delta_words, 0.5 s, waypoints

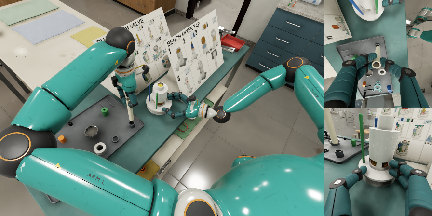R 68 620 486, -90 22 38, 35 -15 92, 50, tips 0 -34 146, 12 33 147, -12 33 147. L -86 491 386, 0 100 0, 54 0 -84, 6, tips 0 12 145, 12 -10 146, -12 -11 146. Base. Camera 666, 5 80 59, 100 -6 0

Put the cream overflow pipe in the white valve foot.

R right 1 down 7 away 1 tipright 1 open 2t500500500i500500500m500501501 L right 66 up 81 away 67 ccw 11 close 6t500479489i500516492m500516492 B500500500
